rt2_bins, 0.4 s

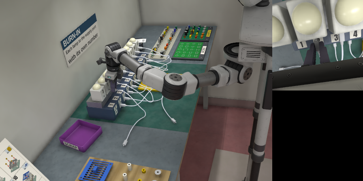R 829 122 137, 17 1 -98, 3 -100 0, 11. Base. Camera 209 1192 926, 35 -75 -56, -93 -34 -13

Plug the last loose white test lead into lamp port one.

0 136 128 128 128 128 128 255 128 128 128
